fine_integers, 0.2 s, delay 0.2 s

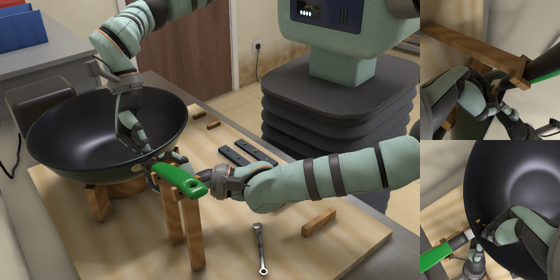R 577 -16 1018, 1 89 -46, 26 -45 -86, 0, tips 11 41 102, 17 37 103, 3 42 105. L 577 -3 1005, 30 -71 63, -60 37 70, 4, tips 15 -27 90, 15 -51 92, 5 -37 56. Base. Camera 832 484 1397, -52 -65 -56, -75 66 -7
57663,-1638,101770,-20382,-2623,-1678,0,1053,4116,10213,1746,3743,10308,291,4176,10474,57669,-286,100519,9079,-127,7677,410,1482,-2685,8998,1527,-5056,9174,545,-3654,5623,0,0,0

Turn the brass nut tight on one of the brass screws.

57715,-1473,101525,-20403,-2614,-1661,0,1405,5129,9767,1644,3242,10113,373,3796,10315,57854,-265,100437,10361,4120,3625,503,1489,-2668,9003,1478,-5238,9175,544,-3649,6083,-1,-3,1
